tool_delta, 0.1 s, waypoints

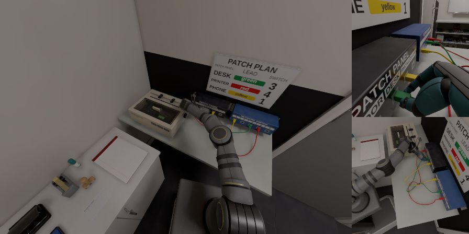R 225 612 610, 37 70 61, 86 -1 -51, 1, tips 10 30 103, 13 50 105, 5 38 53. Base. Camera 694, 0 74 67, 100 0 0

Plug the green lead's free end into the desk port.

R500501500501500500500t499499500i500501500m500500500 B500500500
